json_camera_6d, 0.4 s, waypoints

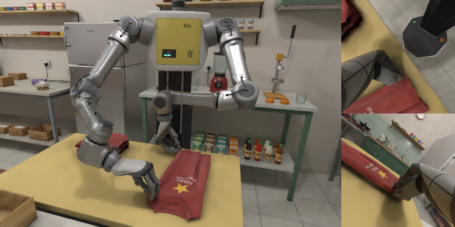R -54 249 667, 47 87 14, 84 -39 -37, 0, tips 17 40 135, 26 54 136, 6 55 136, -11 51 131. L 33 157 958, 67 74 4, 69 -60 -40, 0, tips 18 -47 134, 26 -53 135, 7 -54 136, -11 -51 131. Base. Camera 472, 2 -95 -31
{"right": {"position": [-0.054, 0.249, 0.667], "rotation": [0.270, -0.292, 0.917, 0.842, -0.390, -0.372], "gripper": 0.000, "thumb": [0.017, 0.040, 0.135], "index": [0.026, 0.054, 0.136], "middle": [0.006, 0.055, 0.136], "ring": [-0.011, 0.051, 0.131]}, "left": {"position": [0.033, 0.157, 0.958], "rotation": [0.273, -0.291, 0.917, 0.691, -0.604, -0.397], "gripper": 0.000, "thumb": [0.018, -0.047, 0.134], "index": [0.026, -0.053, 0.135], "middle": [0.007, -0.054, 0.136], "ring": [-0.011, -0.051, 0.131]}, "base": [0.000, 0.000, 0.000]}

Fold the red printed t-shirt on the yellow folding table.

{"right": {"position": [-0.054, 0.249, 0.667], "rotation": [0.270, -0.294, 0.917, 0.843, -0.389, -0.373], "gripper": 0.000, "thumb": [0.021, 0.078, 0.118], "index": [0.019, 0.033, 0.126], "middle": [0.005, 0.044, 0.130], "ring": [-0.011, 0.051, 0.131]}, "left": {"position": [0.030, 0.157, 0.959], "rotation": [0.273, -0.293, 0.916, 0.693, -0.601, -0.398], "gripper": 0.000, "thumb": [0.022, -0.078, 0.118], "index": [0.020, -0.034, 0.126], "middle": [0.006, -0.045, 0.130], "ring": [-0.011, -0.051, 0.131]}, "base": [0.000, 0.000, 0.000]}
